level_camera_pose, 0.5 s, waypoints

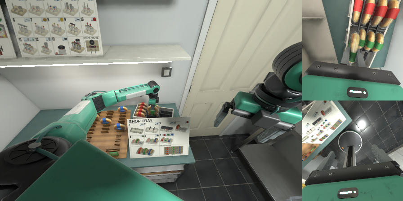R 271 286 170, 0 100 0, 90 0 -44, 110. L 13 622 576, 0 100 0, 19 0 98, 17. Base. Head 26 43. Camera 810, 0 68 73, 100 0 0
R568572293500600500590500456110 L503655394500600500519500598017 B500500500 E500500

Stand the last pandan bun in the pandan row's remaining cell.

L503672394497600498519503598015
